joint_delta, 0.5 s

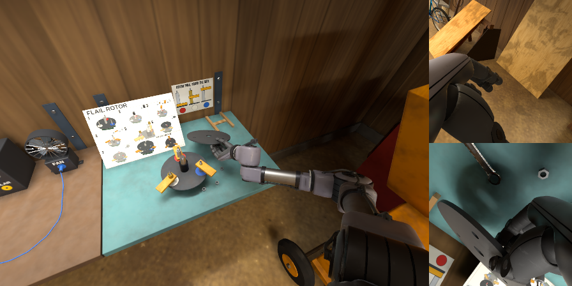R joints -19 59 104 6 -34 -114, 511 -592 158, 93 -35 9, 11 4 -99, 4, tips 16 41 124, 22 61 127, 5 59 127, -11 52 122, -28 49 108. L joints 46 6 103 -55 -106 98, 537 461 419, 71 41 -57, 50 -87 0, 96, tips 15 12 123, 26 -105 124, 5 -106 125, -16 -106 122, -40 -102 103. Torso joints 475. Base. Head -58 45. Camera 202 -68 751, 37 -60 -71, -85 -53 0

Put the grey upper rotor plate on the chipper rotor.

R500481601357429522496t504530484i497475490m500485493r500495498l500500500 L501500498500501501500t500500500i500500500m500500500 B500500500
